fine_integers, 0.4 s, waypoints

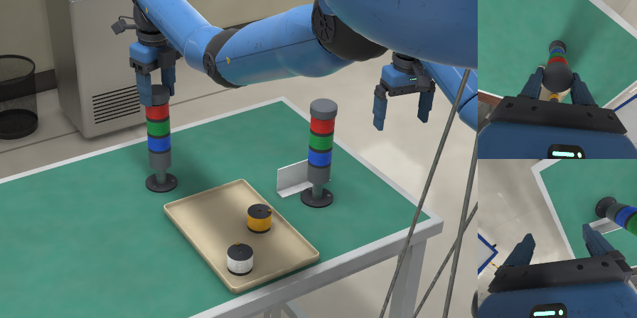R 522 -141 181, 0 0 -100, 0 100 0, 94. L 695 342 230, 0 0 -100, 49 -87 0, 53. Base. Camera -734 647 1045, 79 -27 -56, -32 -95 1
52189,-14074,18114,0,-31408,1,9400,69478,34203,23034,-30406,-7878,29,5336,0,0,0

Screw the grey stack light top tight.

52158,-14069,18133,0,-31414,1,9400,69415,34261,22990,-30806,-6422,-66,6636,13,-6,-6
